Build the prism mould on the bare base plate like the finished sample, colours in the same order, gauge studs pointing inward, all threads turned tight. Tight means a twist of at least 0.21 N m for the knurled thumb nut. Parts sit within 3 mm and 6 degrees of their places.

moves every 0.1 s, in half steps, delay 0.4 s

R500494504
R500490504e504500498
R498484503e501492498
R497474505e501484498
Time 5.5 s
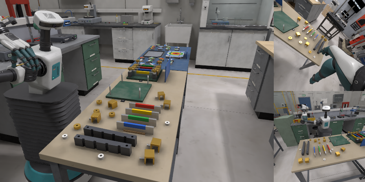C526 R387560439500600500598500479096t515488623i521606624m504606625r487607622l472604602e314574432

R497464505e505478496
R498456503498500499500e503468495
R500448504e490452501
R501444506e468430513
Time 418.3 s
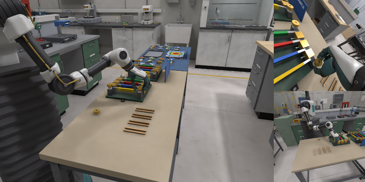C526 R504612497500600499594500535034t515522625i521571625m504572625r488572622l472574609e417583444

R500496500501414503500
R500496500499416502500
R498496499499418502500
R498496499500418500500
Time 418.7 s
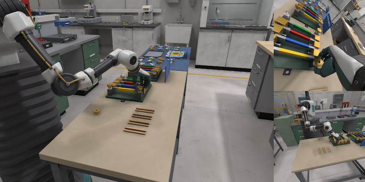C526 R503612497501600500552500586034t515522625i521571625m504572625r488572622l472574609e427578432

R498496499502416501500
R497494501502430501500
R496494502500462500500
hold
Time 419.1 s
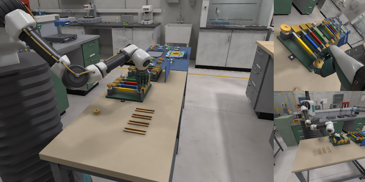C526 R504612497500600499495501600034t515522625i521571625m504572625r488572622l472574609e438570435

hold
hold
hold
Rt500506500i500496500m500495500r500495500l500496500
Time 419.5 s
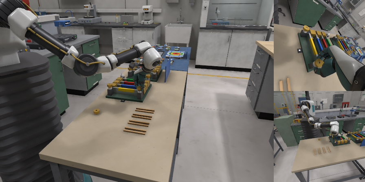C526 R504612497500600500451500587034t515522625i521571625m504572625r488572622l472574609e445562447

R497496501500502500500
R497496501i500495500m500495500r500495500l500495500
Rt500505499i500498500m500499500r500495500l500495500
Rt501516495i500493498m500497498
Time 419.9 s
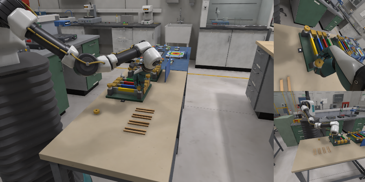C526 R504612496500600500451500587034t515522625i521571625m504572625r488572622l472574609e445562447

Rt502526491i499488496m500494497
Rt502522493
R496496502500504500500t502521493i499488497m500493498r500499500l500498500
R496496502500532500500
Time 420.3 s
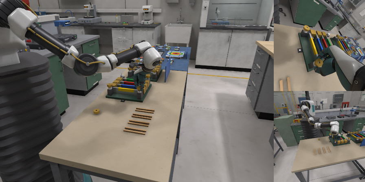C526 R504612497500600500451500587026t515526625i521568626m504567626r488566622l472568609e445562447

R496496502500562500500m501494498
R497496501501578498500t501520494
R497496501501584498500t501519494i500489497
R497496501501584498500t501518495m500495499
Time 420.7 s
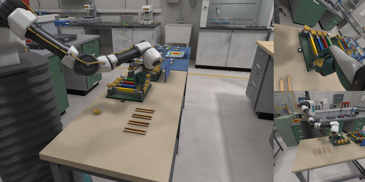C526 R504612496500600500452500588024t515529624i521568625m504567625r488563622l472566609e445562447

R499496502500584500500t501517495i499490498
R498498503500584500500t502516496i499491498
R499498502500586500500t501510498i499494499m500496499
R499498502500590500500t501511497i499494498m500497499
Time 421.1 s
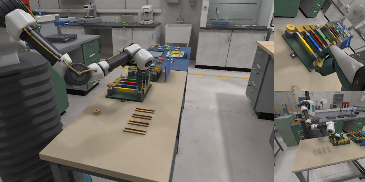C526 R504612496500600500499500600024t515529624i521567625m504567625r488563622l472564609e437570435

R499498502498594499500
R499498502498600499500t501510497
R500498500498602499500
R500498500498604499500t501513496i499493498
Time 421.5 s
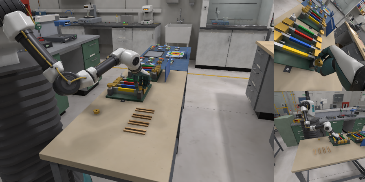C526 R503612497500600500555500583024t515528625i522567626m504567625r488563622l472564609e427578432

R500498500498606499500t501516496i499492498m500496499
R498496499498606499500t502518495i499491498
R499496497498606499500i499490497m500495498
R499498497498606499500t501515496i499491498m500496498
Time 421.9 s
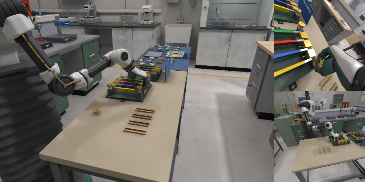C526 R503612497500600501595500530025t515528624i521567625m504567625r488563622l472564609e416584445

R499496497498602499500t500511497i500493498m500497499
R499496497500602500500t500513496i500492498
R499496497500598500500t500515496m501496499
R498496496500592500500t501517495i499491498
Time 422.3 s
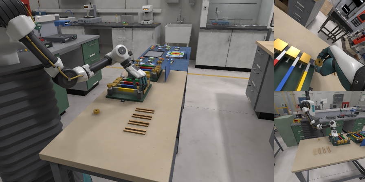C526 R503612498500600500590500457024t516529624i521568625m504567625r488563622l472564609e416580463

R498496496500586500500t502518495m500495499
R498496496500558500500
R496496495500528500500t502517495
hold
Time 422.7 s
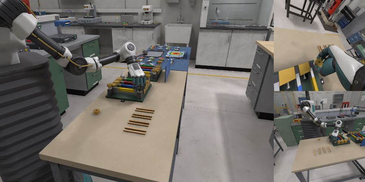C526 R504612498500600500541500409024t515528624i522567625m504567625r488563622l472564609e426568477

R495496497502500501500t501515496i499493498m501496498
Rt501514496
Rm500497499
Rt500508498i500496499m500498499
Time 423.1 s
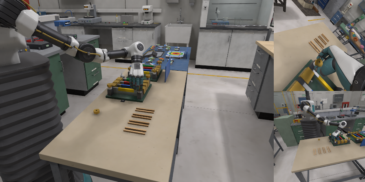C526 R504612497501600499499499400024t515528624i521567625m504567625r488563622l472564609e434556483

R495496497500500500500t500502500i500499500m500499500
R497498498500488500500t500499500i500502500m500502500r500502500l500502500
R496498500502456501500t500497500i500504500m500504500r500504500l500504500
R496500500502426501500t500497499i500505500m500505500r500505500l500505500
R496498500500410500500i500502500m500503500
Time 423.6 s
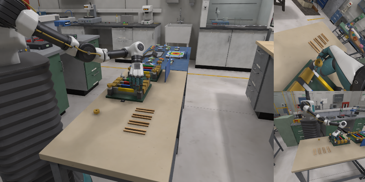C526 R504612497500600500499500400024t515527624i521567625m504567625r488563622l472564609e434556483

R497496501501402498500t500498500r500506500l500507500
R497496501501398498500l500505500
R497498498500396500500
R497498498500396500500
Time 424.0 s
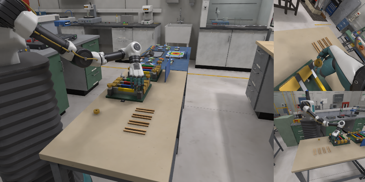C526 R504612497500600500525500403032t515524624i522570625m504570625r488566622l472568609e429564479

R498496499500396500500i500501500
R497496501500394500500
R496496500500394500500
R496498500500394500500
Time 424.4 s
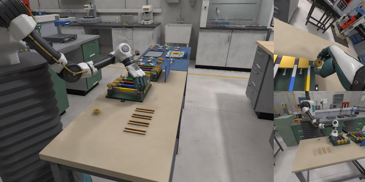C526 R504612497500600500582500443034t515522624i521571625m504571625r488572622l472574609e417578467

R497498501500396500500
R498496499502400501500
R498496499502404501500
R500496500502408501500
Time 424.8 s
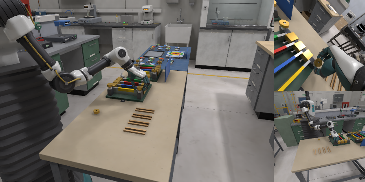C526 R504612497500600499599500513035t515521624i522572625m504571625r488572622l472574609e415584450

R499498502501412503500
R500496500501416503500
R498496499501418503500
R498496499499418502500
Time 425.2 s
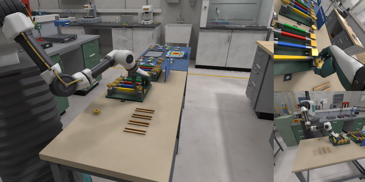C526 R503612497501600499567500574035t515521624i522572625m504571625r488572622l472574609e424580434

R498496499500416500500
R499496502502416501500
R499494502502426501500
R496494502500454500500
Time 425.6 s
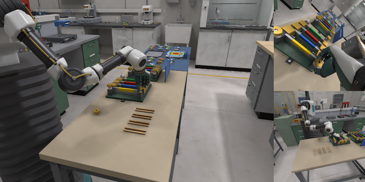C526 R504612497500600500513500599035t515522624i522572625m504571625r488572622l472574609e435572433

hold
hold
hold
Rt500503500i499498500m500498500r500497500l500498500
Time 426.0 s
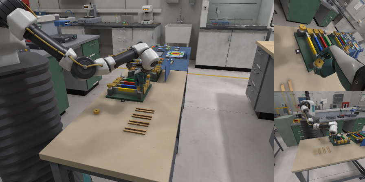C526 R504612497500600500457500590035t515522624i522572625m504571625r488572622l472574609e444564445

R498498499500502500500t500505500i500495500m500496500r500495500l500495500
Rt500505500m500496500r500495500
R497496501t500505500i500498500m500495500r500496500l500495500
Rt500507498i499496499m500499499r500496500l500496500
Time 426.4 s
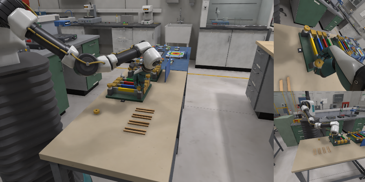C526 R504612497500600500451500587035t515522624i522572625m504571625r488572622l472574609e445562447

Rt501517495i499491498m500497499
Rt502523492i499487497m500495498r500499500
R497496501500506500500m500494498
R497496501500532500500t502522493i500486496m500492498r500498500l501498500
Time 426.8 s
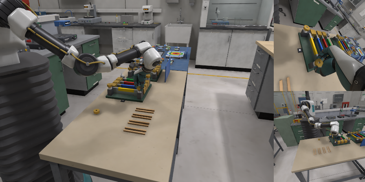C526 R504612497500600500451500587027t515526625i521569625m504568625r488567622l472569610e445562447

R497496501500560500500t502520494
R497496501500578500500t501522493i499486496
R496496500500582500500t501520493i498487496
R497496501501582498500t501517495i499489497m501494498
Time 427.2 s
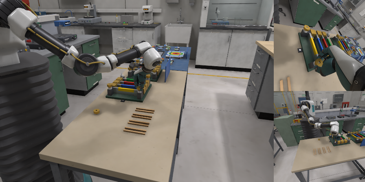C526 R504612496500600500453500588023t516529624i521568625m504568625r488564622l472566610e445562447

R497496501498584499500t501515496i499490498
R497496501498584499500t501514496i499491498m501495498
R497496501500586500500t501512496
R497498501500590500500t501511497i499492498
